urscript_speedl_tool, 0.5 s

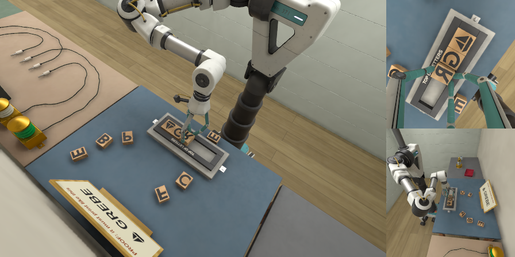R 73 723 485, -7 99 -10, 60 12 79, 39, tips 0 -53 200, 10 7 200, -9 7 200. Base. Camera 779, 9 81 57, 99 -11 0

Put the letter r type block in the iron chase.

speedl(in_tool([0.008, -0.004, 0.015, -0.21, 0.00, 0.00]), a=5)
rq_move(220)
set_thumb([0.000, 0.000, 0.000])
set_index([0.000, 0.000, 0.000])
set_middle([0.000, 0.000, 0.000])
set_base([0.000, 0.000, 0.000])
